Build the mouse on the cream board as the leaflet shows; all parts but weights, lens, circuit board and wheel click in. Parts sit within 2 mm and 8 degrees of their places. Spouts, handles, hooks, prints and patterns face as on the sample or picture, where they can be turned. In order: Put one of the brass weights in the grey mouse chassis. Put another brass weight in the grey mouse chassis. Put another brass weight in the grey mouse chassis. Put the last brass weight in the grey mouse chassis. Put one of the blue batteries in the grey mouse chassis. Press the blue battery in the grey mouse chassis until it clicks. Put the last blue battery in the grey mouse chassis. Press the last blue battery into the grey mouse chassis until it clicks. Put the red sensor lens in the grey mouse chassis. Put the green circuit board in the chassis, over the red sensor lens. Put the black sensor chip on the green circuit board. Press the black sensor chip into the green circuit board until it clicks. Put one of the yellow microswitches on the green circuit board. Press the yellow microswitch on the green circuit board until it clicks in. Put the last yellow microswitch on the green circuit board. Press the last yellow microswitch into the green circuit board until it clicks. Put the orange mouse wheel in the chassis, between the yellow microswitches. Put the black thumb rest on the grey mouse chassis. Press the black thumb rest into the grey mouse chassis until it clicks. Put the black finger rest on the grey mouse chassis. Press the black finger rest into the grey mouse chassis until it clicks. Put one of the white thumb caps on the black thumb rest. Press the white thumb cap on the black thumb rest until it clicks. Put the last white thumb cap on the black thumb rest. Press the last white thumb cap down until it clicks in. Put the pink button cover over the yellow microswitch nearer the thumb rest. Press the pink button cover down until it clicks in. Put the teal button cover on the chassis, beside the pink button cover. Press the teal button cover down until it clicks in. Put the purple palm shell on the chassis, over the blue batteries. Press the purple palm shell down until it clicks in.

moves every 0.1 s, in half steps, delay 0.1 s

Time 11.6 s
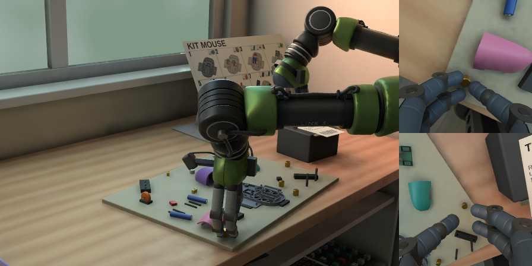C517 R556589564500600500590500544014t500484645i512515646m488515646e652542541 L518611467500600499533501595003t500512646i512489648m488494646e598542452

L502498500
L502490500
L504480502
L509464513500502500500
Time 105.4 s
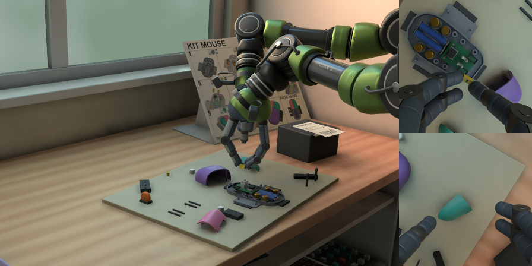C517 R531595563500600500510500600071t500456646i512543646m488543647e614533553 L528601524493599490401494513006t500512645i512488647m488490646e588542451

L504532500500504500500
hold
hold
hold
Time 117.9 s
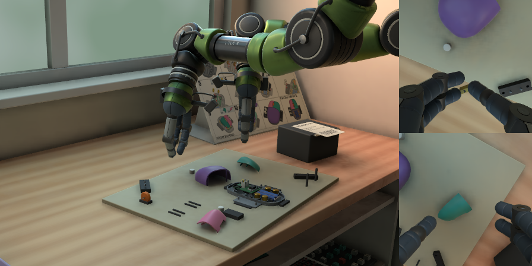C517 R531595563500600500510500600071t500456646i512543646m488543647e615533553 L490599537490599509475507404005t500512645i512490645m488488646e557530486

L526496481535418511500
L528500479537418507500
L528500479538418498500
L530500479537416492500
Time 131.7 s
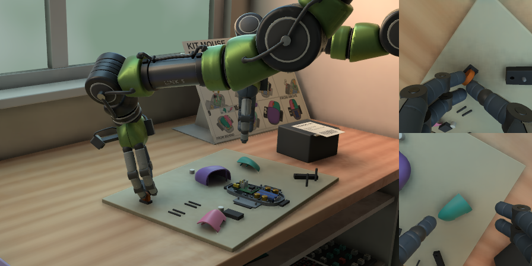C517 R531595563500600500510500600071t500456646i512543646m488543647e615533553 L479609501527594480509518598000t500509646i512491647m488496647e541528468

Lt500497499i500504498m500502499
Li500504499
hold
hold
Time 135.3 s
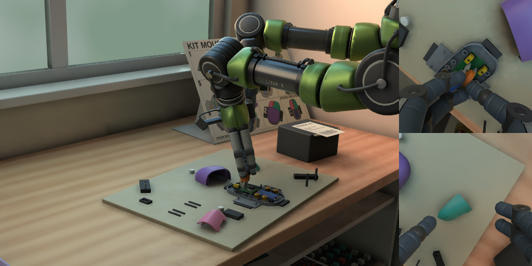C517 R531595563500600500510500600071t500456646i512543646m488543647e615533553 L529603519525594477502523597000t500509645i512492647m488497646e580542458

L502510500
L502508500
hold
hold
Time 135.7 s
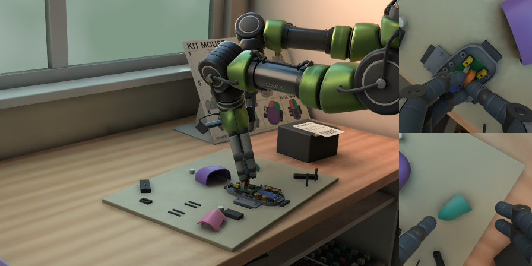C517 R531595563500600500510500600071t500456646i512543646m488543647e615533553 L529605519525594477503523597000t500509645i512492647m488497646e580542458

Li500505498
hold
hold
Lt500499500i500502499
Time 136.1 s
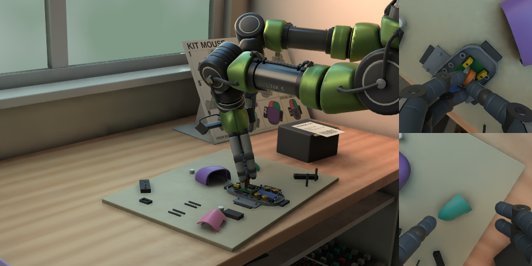C517 R531595563500600500510500600071t500456646i512543646m488543647e615533553 L529605519525594477502523597000t500509645i512492647m488497646e580542458

Lt500499500i500499500
Lt500502500i500498500m500498500
Lt500503500i500497500m500497500
Lt500504500i500497500m500495500
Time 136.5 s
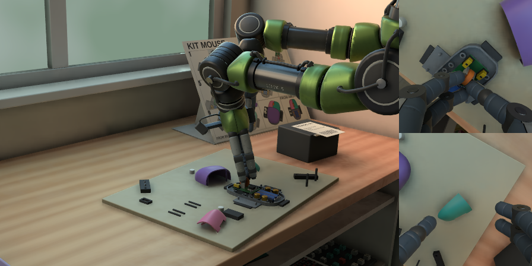C517 R531595563500600500510500600071t500456646i512543646m488543647e615533553 L529605519525594477502523597001t500511646i512490647m488496646e580542458

hold
Lt500501500m500494501
hold
Li500500499
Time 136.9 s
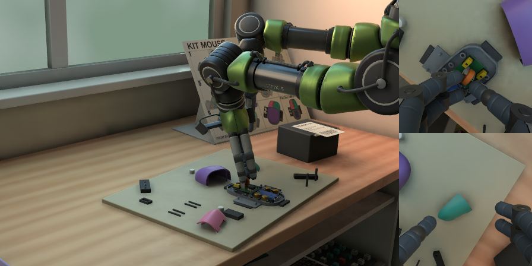C517 R531595563500600500510500600071t500456646i512543646m488543647e615533553 L529605519525594477502523597007t500513646i512488647m488491646e580542458

Li500501499
L502496500m500499500
L500492500m500499500
L502484500
L502476500
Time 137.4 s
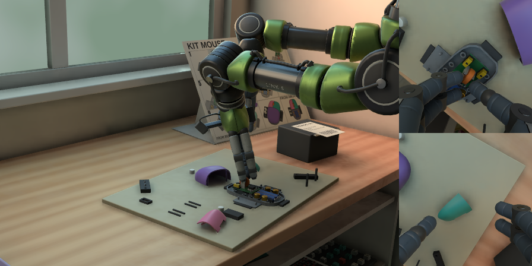C517 R531595563500600500510500600071t500456646i512543646m488543647e615533553 L529605519525594477503523597007t500513646i512488647m488489647e580542458

L502476498
hold
hold
hold
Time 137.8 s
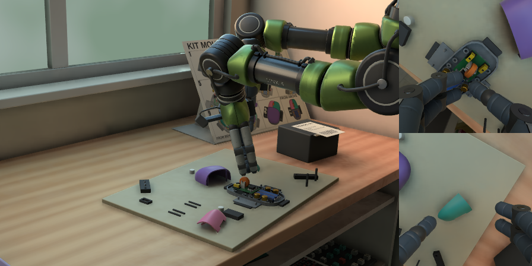C517 R531595563500600500510500600071t500456646i512543646m488543647e615533553 L529601518525594477503523597008t500513646i512488647m488489647e581542458

hold
R502500500
L502500500
Re496484502 Le496486504
R502500500e494474503 Le496476504
Re492462503 Le494466505
Re492458503 L502502500e494462505
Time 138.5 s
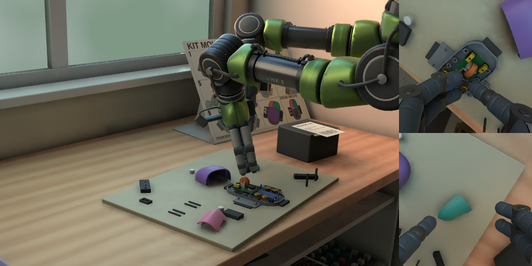C517 R531595563500600500510500600071t500456646i512543646m488543647e614531553 L529601518526594477502523597008t500513646i512488647m488489647e580540458

Re490452503 Le494456505
Re488448503 Le493452507
Re486444505 Le493450507
Re484442505 Le491448507
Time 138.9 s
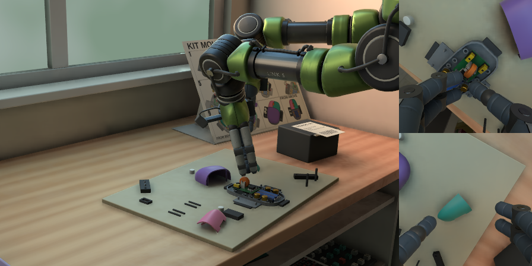C517 R531595563500600500510500600071t500456646i512543646m488543647e613523554 L529602519526594477503523597008t500513646i512488647m488489647e580533459

Re482438506 Le491448509
Re481438508 Le489448509
Re479440508 L502498500e489450509
Re479446508 Le489456509
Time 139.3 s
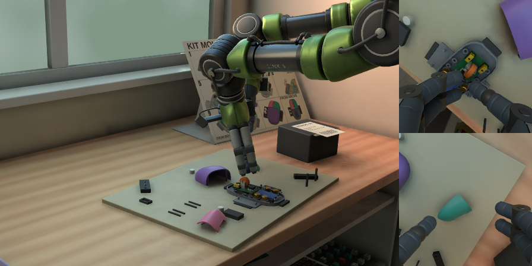C517 R531595563500600500510500600071t500456646i512543646m488543647e611513554 L529602519526594477503523597008t500513646i512488647m488489647e578524460

Re481452508 Le491462509
R502496500e482460506 Le491468507
Re486468505 L502496498
hold
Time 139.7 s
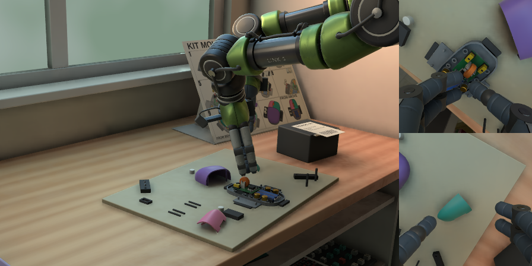C517 R531595563500600500510500599071t500456646i512543646m488543647e608504556 L529602519525594477503523597008t500513646i512488647m488489647e577517461

hold
L502498500
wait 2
L482478500t500507500i500493500m500492500
L458462500500498504500t500516500i500484500m500484500
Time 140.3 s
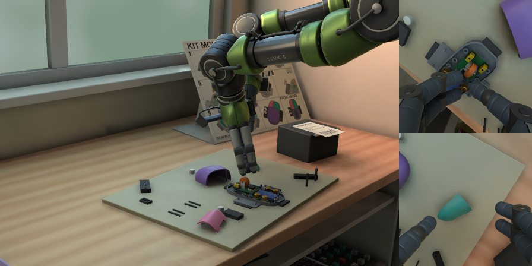C517 R531595563500600500510500600071t500456646i512543646m488543647e607502556 L529601519525594477502523597008t500513646i512488647m488489647e576515461

L426458501505490512500t500523500i500476500m500476500
L404468501508482519500t500520500i500480500m500480500
L390480500512474525500i500487500
L386490501517470529500
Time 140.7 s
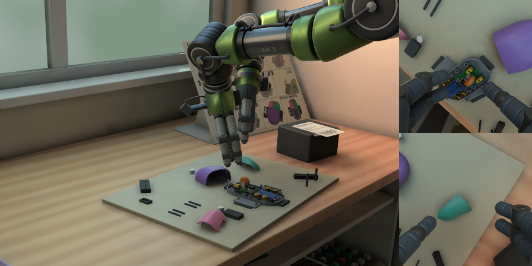C517 R531595563500600500510500600071t500456646i512543646m488543647e607502556 L518596519521596480496521598047t500533646i512469647m488469647e573514462

L386496501519468530500
L388498501521468530500
L400508499516474525500
L414520500512480517500
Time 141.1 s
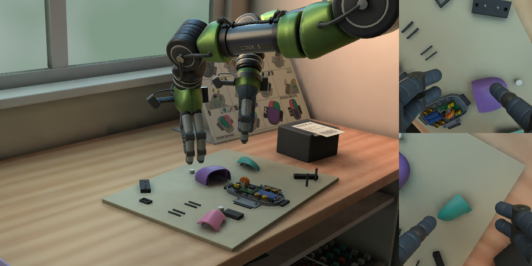C517 R531595563500600500510500599071t500456646i512543646m488543647e607502556 L497595519507600493476508597058t500538646i512463647m488463647e569514463

L428534501507488509500
L438542502
L448546501
L456540500
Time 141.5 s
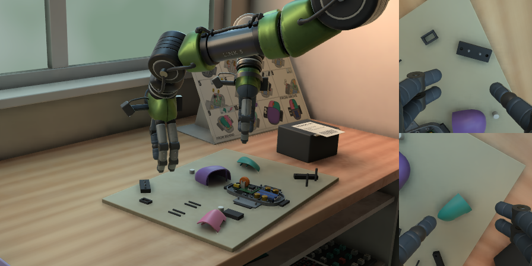C517 R531595563500600500510500599071t500456646i512543646m488543647e607502556 L483600519501600499466501594058t500538646i512463647m488463647e559511466

L474526498500500502500
hold
hold
hold
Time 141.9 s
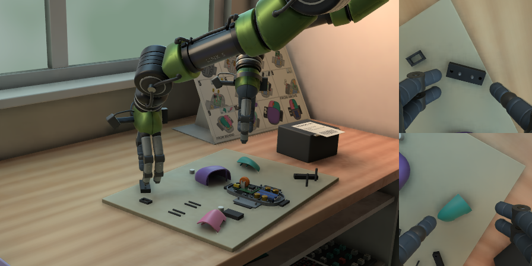C517 R531595563500600500510500600071t500456646i512543646m488543647e607502556 L477606519500600499466501594058t500538646i512463647m488463647e550506470

hold
hold
hold
L502512502
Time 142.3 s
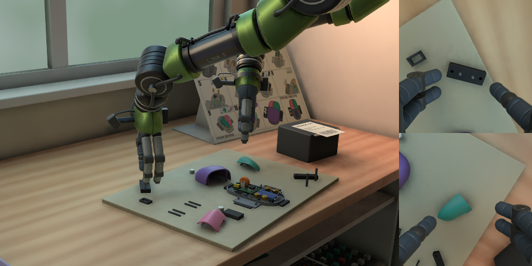C517 R531595563500600500510500600071t500456646i512543646m488543647e607502556 L477606519500600500466500594058t500538646i512463647m488463647e550506470

L504526502
L504530502
L504524500
hold
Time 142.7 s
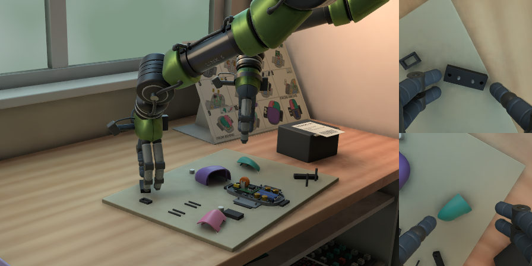C517 R531595563500600500510500599071t500456646i512543646m488543647e607502556 L477610520500600500466500594058t500538646i512463647m488463647e547504472

L504504498
hold
hold
hold
hold
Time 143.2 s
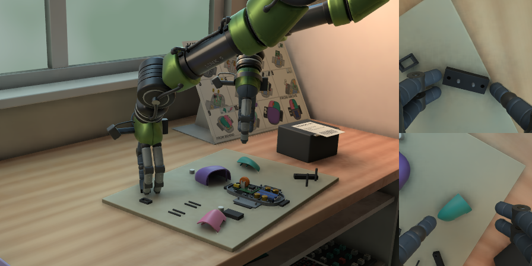C517 R531595563500600500510500600071t500456646i512543646m488543647e607502556 L477612520500600500466500594058t500538646i512463647m488463647e545503473

Lt500496500i500504500m500504500
Lt500495500i500505500m500505500
Lt500495500i500505500m500505500
Lt500495500i500505500m500505500
Lt500497499i500503499m500502499
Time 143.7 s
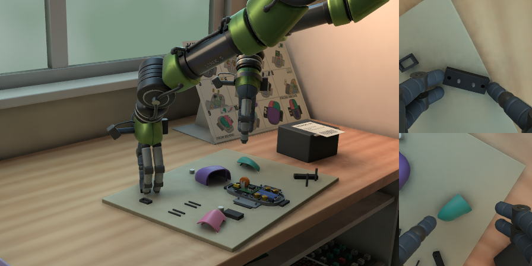C517 R531595563500600500510500599071t500456646i512543646m488543647e607502556 L477612520500600500466500594050t500535646i512467647m488467647e545503473

Lt500496499i500504499m500502499
Lt500495499i500505499m500503500
Lm500502500
Li500506499
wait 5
L504496500
L502488502
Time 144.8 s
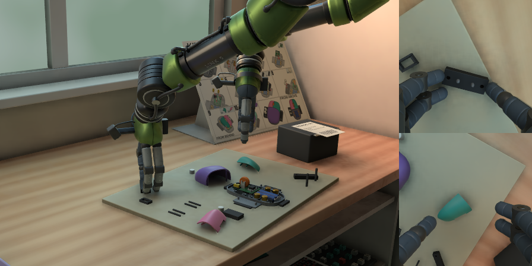C517 R531595563500600500510500600071t500456646i512543646m488543647e607502556 L477612520500600500466500594047t500533645i512467647m488471646e545503473

L504478502500502500500
L510460499500512500500
L521452492500526500500
L539460484500550500500
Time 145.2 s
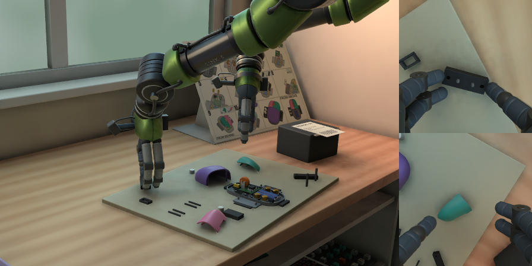C517 R531595563500600500510500600071t500456646i512543646m488543647e607502556 L477609520500600500468500595047t500533645i512467647m488471646e548505471

L554478479500572500500
L562492478500586500500
L564498478500590500500
L564498480500592498500
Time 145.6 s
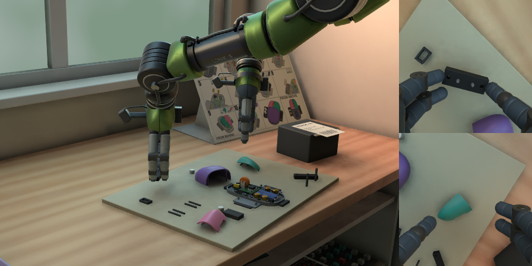C517 R531595563500600500510500600071t500456646i512543646m488543647e607502556 L485604517499600499505501600047t500533645i512467647m488471646e555509467

R502498500 L566498478500592498500
L566498478500592498500
L564498478500590498500
L564498478500590498500
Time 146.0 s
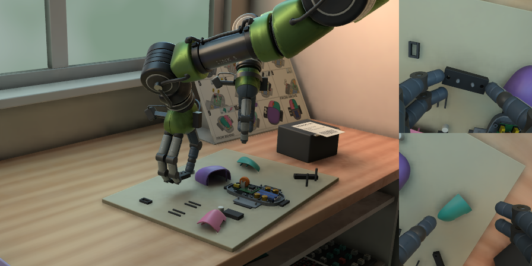C517 R531595563500600500510500599071t500456646i512543646m488543647e607502556 L496604513499600500557501582047t500533645i512467647m488471646e558510466

L564498478500590498500
L566498478500590498500
L564498478498590500500
L564498478498592500500
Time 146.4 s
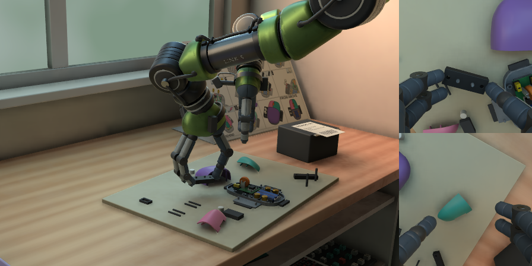C517 R531595563500600500510500600071t500456646i512543646m488543647e607502556 L507604509500600500592500540047t500533645i512467647m488471646e561511466

L566500478498592500500
L566500478500590500500
L566502478500584500500
L560512478500564500500
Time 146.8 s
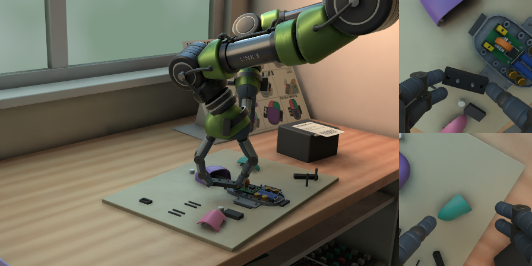C517 R531595563500600500510500600071t500456646i512543646m488543647e607502556 L518604505499600500599501485047t500533645i512467647m488471646e568513464

L552524481498542498500
L535522487
hold
L506502499
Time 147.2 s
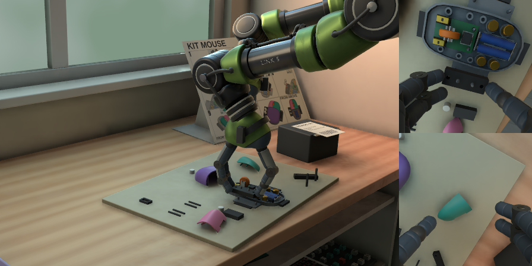C517 R531595563500600500510500600071t500456646i512543646m488543647e607502556 L528607502500600500589500455047t500533645i512467647m488471646e574515462

L502500500500500500500
hold
hold
L504502500502498502500
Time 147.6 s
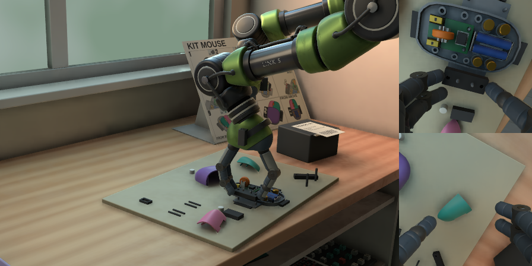C517 R531595563500600500510500599071t500456646i512543646m488543647e607502556 L528608502500600500589500455047t500533645i512467647m488471646e574515462

L504506502
L504508500502498502500
L502510500
L502508500
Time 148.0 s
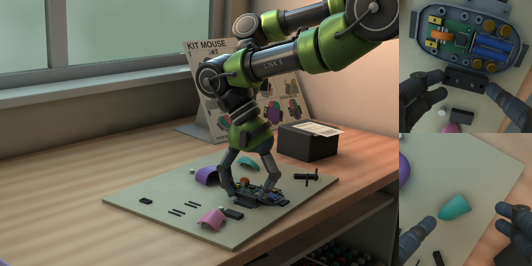C517 R531595563500600500510500600071t500456646i512543646m488543647e607502556 L528609502499600501590501456047t500533645i512467647m488471646e575515462

L502508500
L500506500
L502508500
hold
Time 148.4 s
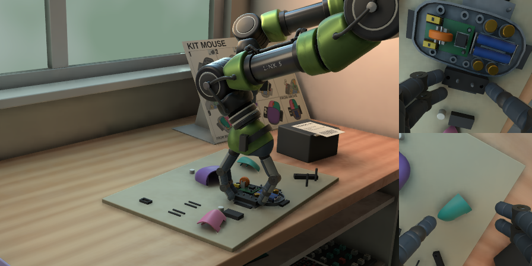C517 R531595563500600500510500599071t500456646i512543646m488543647e607502556 L528610502499600501590501456047t500533645i512467647m488471646e574515462

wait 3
Lt500498500i500504500
Lt500499500i500501500
Lt500501500i500499500m500499500
Lt500503500i500497500m500497500
Lt500504500i500497500m500496500
Lt500503500
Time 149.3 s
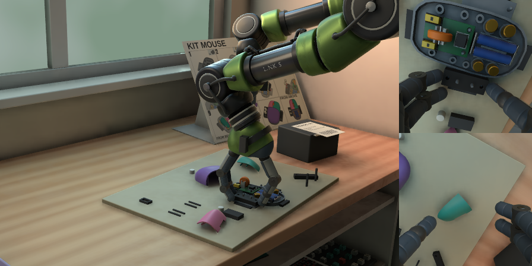C517 R531595563500600500510500599071t500456646i512543646m488543647e607502556 L528611502499600501590501456049t500534645i512465647m488471646e574515462

Li500499500m500496500
Li500501500
Lm500497501
hold
L502496500
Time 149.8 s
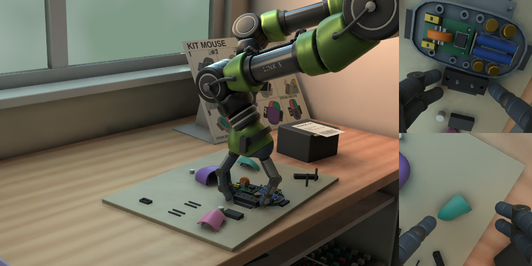C517 R531595563500600500510500599071t500456646i512543646m488543647e607502556 L528611502499600501590501456055t500537645i512464647m488465646e574515462

L502488500
L496478502
L481468512
L468468523
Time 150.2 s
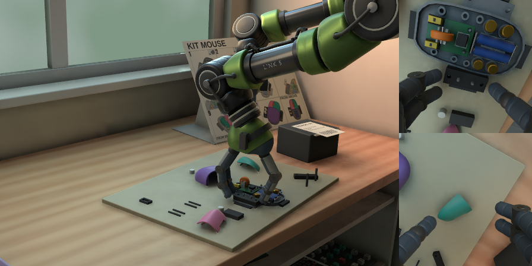C517 R531595563500600500510500599071t500456646i512543646m488543647e607502556 L528609502499600501590501456055t500537645i512464647m488464647e574515462

L457480530498500498500
L461494530
L474500519
hold
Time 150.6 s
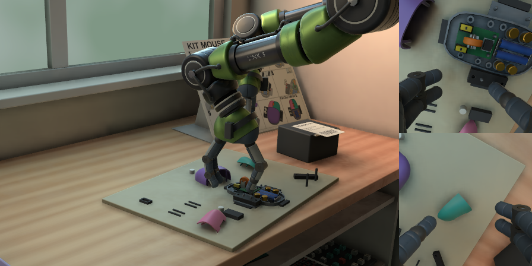C517 R531595563500600500510500599071t500456646i512543646m488543647e607502556 L521606507500600500590500456055t500537645i512464647m488464647e568513467

hold
hold
hold
L502506500
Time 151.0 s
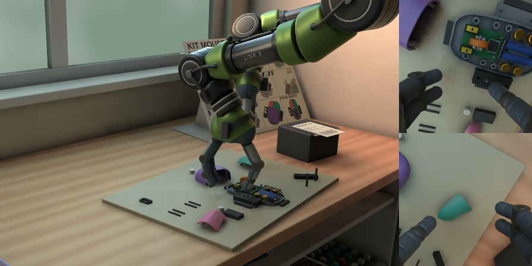C517 R531595563500600500510500600071t500456646i512543646m488543647e607502556 L520606507500600500590500456055t500537645i512464647m488464647e567512468

L502514500
L502520500
L502518500
L502518500
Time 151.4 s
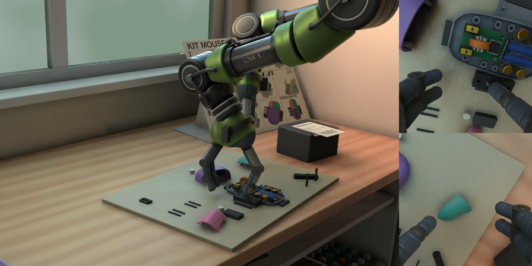C517 R531595563500600500510500599071t500456646i512543646m488543647e607502556 L520609508500600500590500456056t500537645i512464647m488464647e565512469

L504520498
L504526498
L504530498
hold
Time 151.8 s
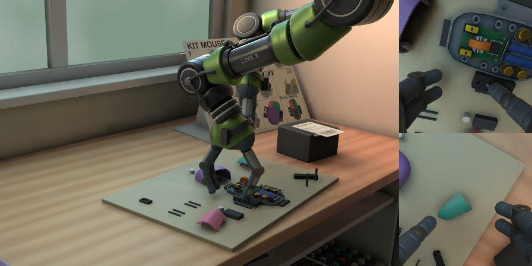C517 R531595563500600500510500600071t500456646i512543646m488543647e607502556 L520609508502600499590498456055t500536644i512464647m488464647e563511470

Lt500500502
L504512498t500500503
L502496498
L502482498
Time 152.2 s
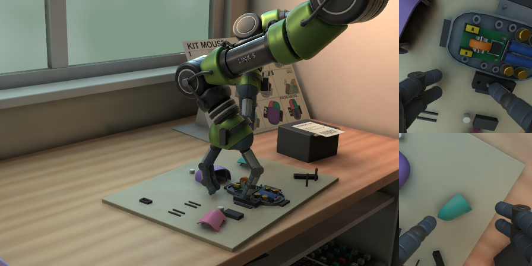C517 R531595563500600500510500599071t500456646i512543646m488543647e606502556 L520609508503600498589497455055t500537645i512464647m488464647e562510472

L504474498t500500502
L504474500
Lt500500499
hold
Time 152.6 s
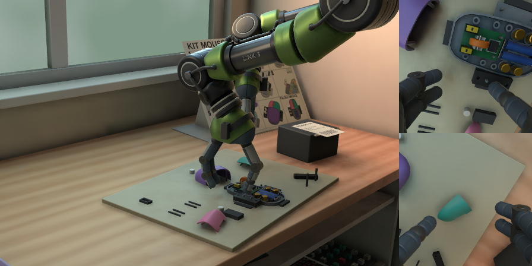C517 R531595563500600500510500599071t500456646i512543646m488543647e607502556 L520606508500600500590500456056t500537647i512464647m488464647e566512468

hold
hold
hold
hold
